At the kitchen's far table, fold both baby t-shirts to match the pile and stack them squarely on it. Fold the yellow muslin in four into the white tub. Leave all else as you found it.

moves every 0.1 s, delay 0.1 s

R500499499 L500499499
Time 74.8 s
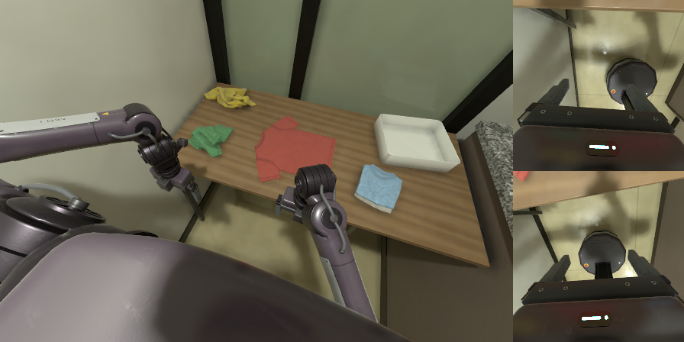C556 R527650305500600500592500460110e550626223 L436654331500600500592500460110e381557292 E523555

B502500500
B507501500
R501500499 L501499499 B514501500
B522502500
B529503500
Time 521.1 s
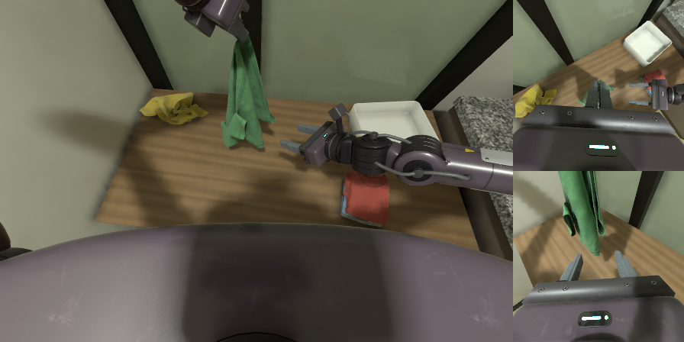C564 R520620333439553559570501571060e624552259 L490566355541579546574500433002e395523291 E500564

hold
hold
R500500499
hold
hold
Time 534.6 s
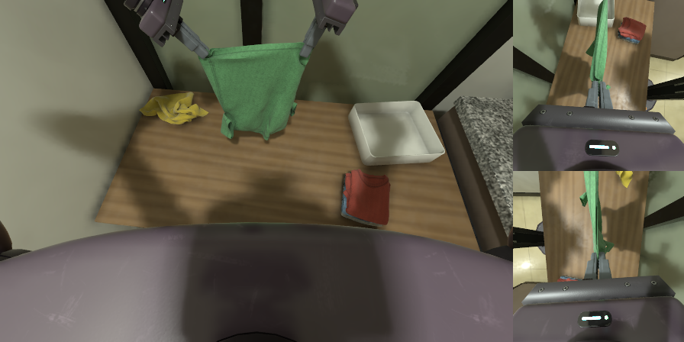C564 R524581362469595500500500600002e581508292 L468581362562578500501500400002e393529291 E500564

R502499498e497498500
hold
L501499498
hold
hold
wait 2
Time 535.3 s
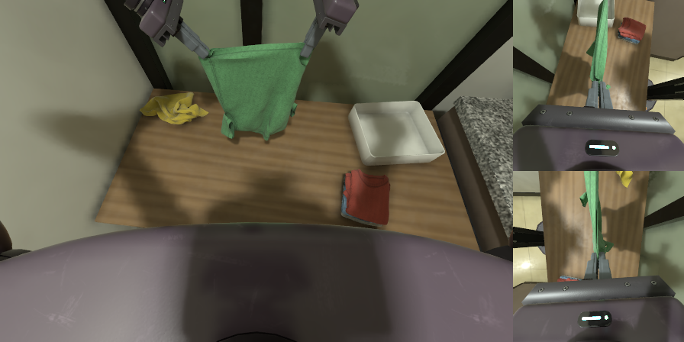C564 R524581362469595500500500600002e581507291 L468581362562578500501500400002e393529291 E500564

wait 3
R499499500501499501500 L499500499501500501500
R497499503502498501500 L497500500502499501500
R496499505503498501500 L496499500503498501500
R495500504503498501500 L496499500503498501500
R495499504503497502500 L496499500503498501500
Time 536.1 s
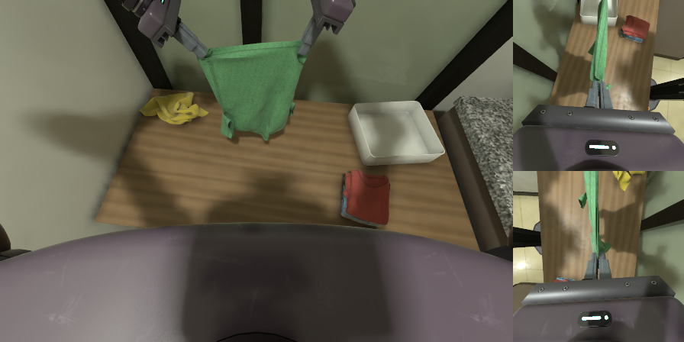C564 R522581364468595502497496600002e581507292 L466581363561579505503503400002e391530289 E500564

R495499505503497502500 L496499500503498501500
R496499506503498501500 L495499501504497501500
R495499506503498501500 L495500501504497501500e496499496
R494499506504497502500 L495500501503497501500
R494500506504497502500 L494499501503498501500
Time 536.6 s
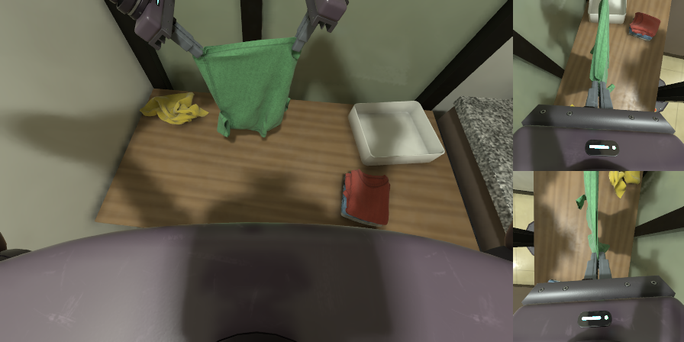C564 R519581368465594506493491599002e580508293 L464581364559580512508509401002e388530287 E500564

R495500506503497502500 L494499501504498501500
R494499507504497502500 L494499501504497501500
R493498507504497502500 L494499501504497501500
R493499507504497502500 L494499502504497501500
R493499507504496502500 L493499502504497501500
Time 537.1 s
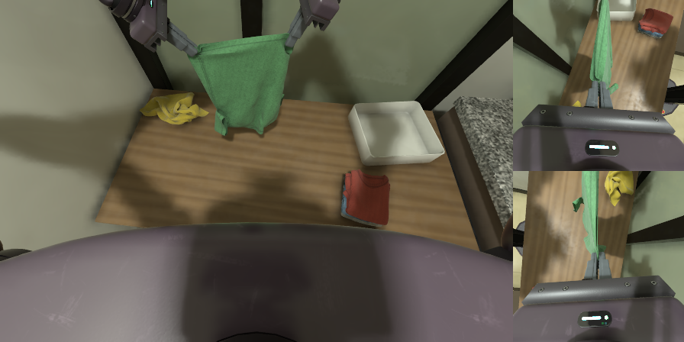C564 R516581373462592510487484598002e579510295 L460581365557579521513516402002e385531284 E500564

R493499508504496502500 L493500502504497501500
R493499508504497502500 L493500502505496501500
R493500508504497502500 L492499502505496502500
R492499509504497502500 L491499502504497502500
R492499509505496502500 L492499503504497501500
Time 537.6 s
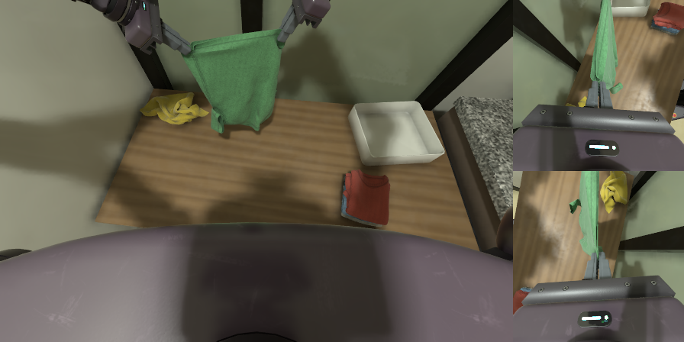C564 R511581378458590514482477595002e577512297 L456581367554579531518525405002e382533280 E500564

R492499509505496502500 L492499503505496501500
R492500509504496503500 L491499503505496502500
R491500509504496503500 L491499503505497502500
R491499510505497502500 L491499504505497501500
R492499510505497502500 L490499504505496501500
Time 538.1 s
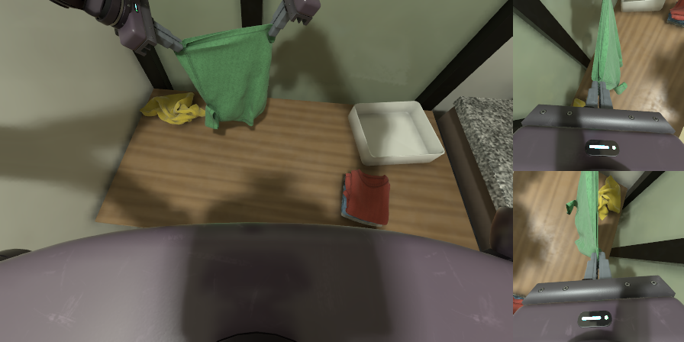C564 R506581384453586517476468592002e574515300 L450581370550577541524533409002e379534276 E500564

R491499510505496503500 L489499504505497502500
R490500511505497503500 L489501507505498502500
R490502512505499503500 L488503510505499503500
R489503514505499503500 L487505513505500503500
R488505515505499503500 L486506516505499503500
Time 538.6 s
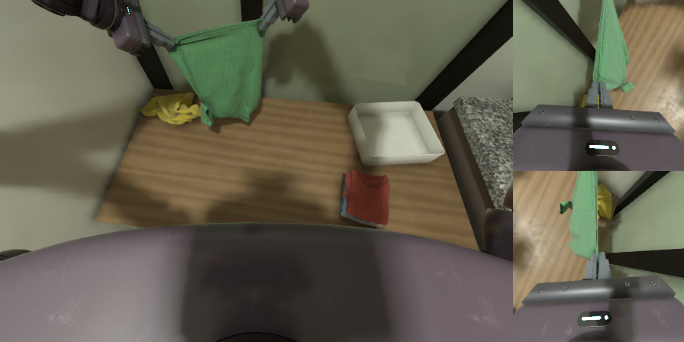C564 R499582391448582523473459587002e570518303 L444582375545574550526543413002e377536274 E500564

R487507516506500503500 L487508516505499502500
R487508515506500503500 L488508516506499502500e503501505
R489508513505499503500 L489508514506499503500
R491509511505499503500 L492509511505500503500
R494510508506500503500 L496511506504500502500
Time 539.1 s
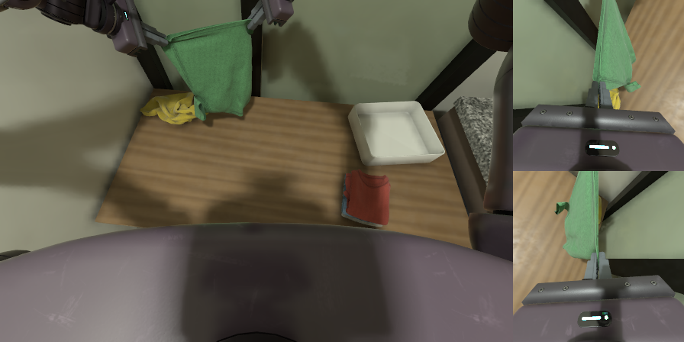C564 R492587400443577529474450582002e565525306 L437587384542571557524552418002e377537274 E500564

R497510504505500503500 L499510502503499501500
R502511499502500502500 L504511496
R506512494499500500500 L508513493499500500500
R509513491498500500500 L510515490497500500500
R511515490497500500500 L512514490497500500500
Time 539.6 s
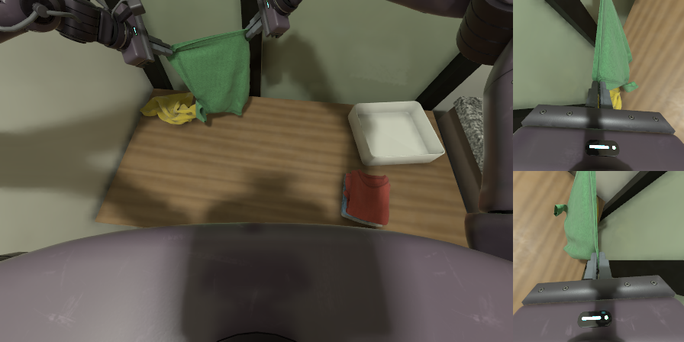C564 R491593401441574532475446580002e566530308 L438595384541570558524553419002e377540275 E500564

R513516489497500499500e504503500 L513514489497500499500
R514515489498500499500 L513514489497500499500
R514512489498500499500 L512512490498500500500
R513511490498500498500 L513510490498500500500
R514511490498501498500 L513509490497499500500
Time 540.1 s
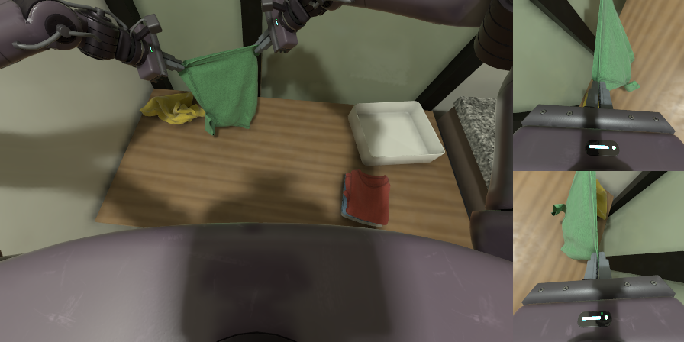C564 R498603396443577528474451583002e572531306 L445603379541573554525549416002e377542276 E500564

R515510490497501498500 L513509491497499500500
R515509490497500498500 L515508491498500500500
R515508490498501498500 L515508490498500500500e506497508
R515508490498501497500 L514508490497500500500e506496508
R515507490 L513507490497500501500e506501509
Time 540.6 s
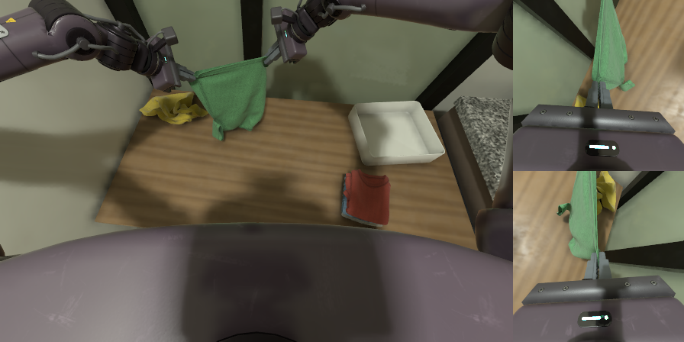C564 R505607391446580526474455586002e576530305 L451608374541575551526544414002e379542278 E500564

R514507490498500498500 L512507490497499501500e505502508
R513509490498501498500 L512508490498499500500
R512509490498501498500 L511508490498500500500
R511508489498501498500 L510508490498500500500
R510508490499500498500 L509508490
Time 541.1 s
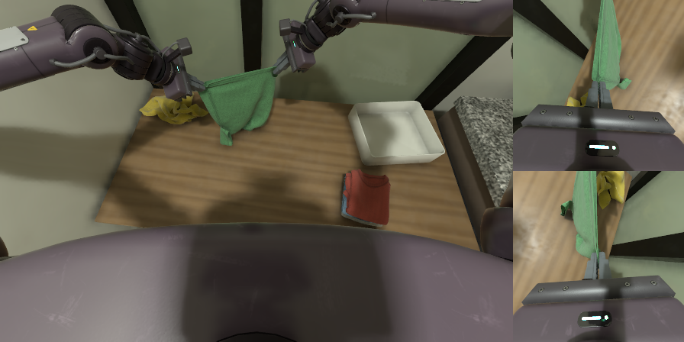C564 R512613386451584523473460588002e581530303 L458613369541578548526540412002e380543281 E500564

R509508490499500498500 L509508490499500500500
R509508489e507507499 L508508490498500501500
R509508489499501499500 L508508490
R509508490499501499500 L508508490499499500500
R508507490499500498500 L507507490499499500500
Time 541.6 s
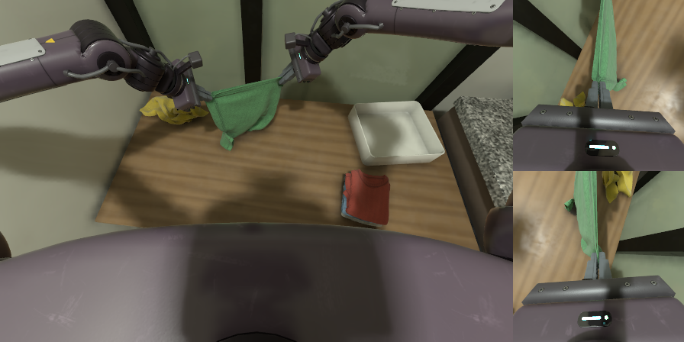C564 R517618381453585522473462588002e586532301 L462618364540579546527538411002e381544282 E500564

R504504493 L504504493
R501500497
hold
hold
hold
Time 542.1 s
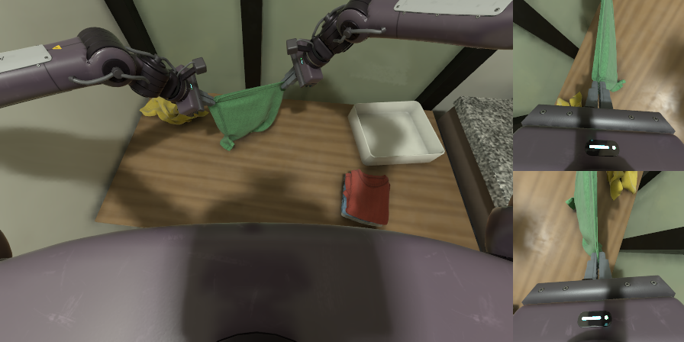C564 R518619380454586522472463589002e587532301 L464620363540579546527538411002e381545283 E500564

R503503495 L503502495499500500500
R506506491500501499500 L505505491
R507507489499501499500 L506507489499500500500
R507506490499500499500 L506507490
R506507490499500499500 L505507491499500501500
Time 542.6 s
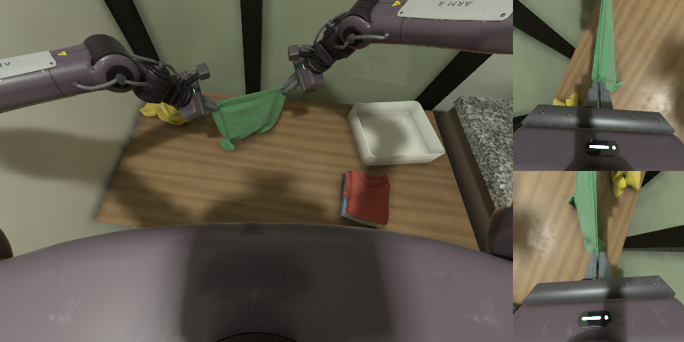C564 R520622377455587522473464589002e588532300 L465622360540580545527536411002e381546283 E500564

R505507490 L504507491
R505507491499500499500 L504506490499500500500
R505506491499500498500 L504506491498499500500
R504506491e504506499 L504505492
R504505492500501499500e505509499 L504505492
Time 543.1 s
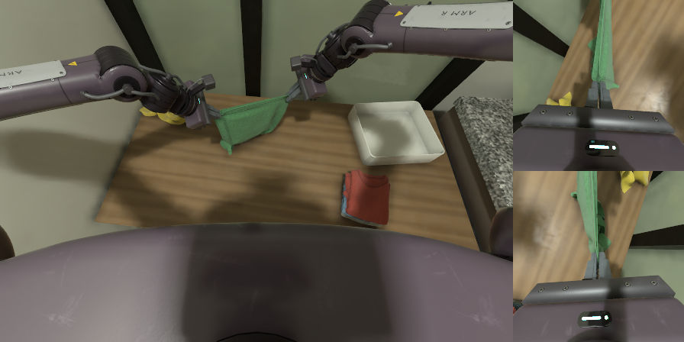C564 R523626372457588521472465590002e592534299 L468626355539581543527534410002e382547284 E500564

R503503494 L502503494
hold
hold
hold
hold
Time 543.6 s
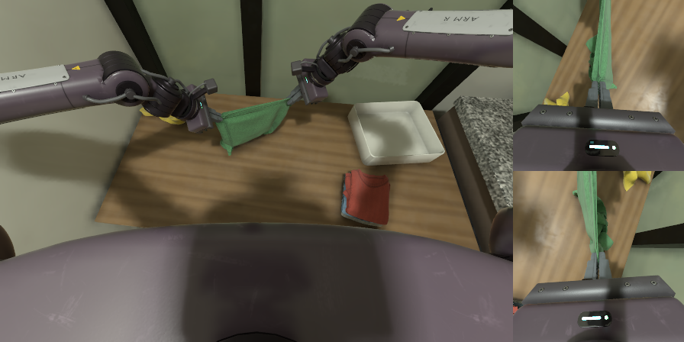C564 R523627371458588521473466590002e593535298 L468627354539581543527534410002e382548284 E500564

hold
L500499499
hold
hold
R502503495 L502502495
R504506490 L503505491
